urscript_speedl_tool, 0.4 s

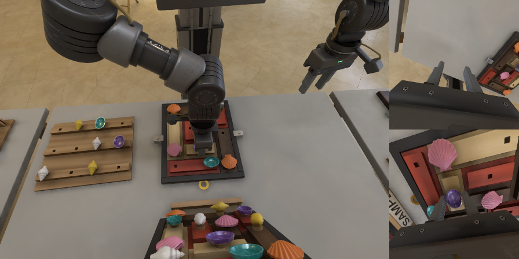R 24 568 304, 0 100 0, -8 0 100, 39. L 345 413 419, 0 100 0, -95 0 -32, 47. Camera 1393, 1 84 54, 100 -1 0

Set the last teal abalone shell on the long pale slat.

speedl(in_tool([0.051, 0.019, -0.080, 0.00, 0.00, 0.20]), a=5) # right
rq_move(164) # right
speedl(in_tool([0.000, 0.000, 0.000, 0.00, 0.00, 0.00]), a=5) # left
rq_move(145) # left
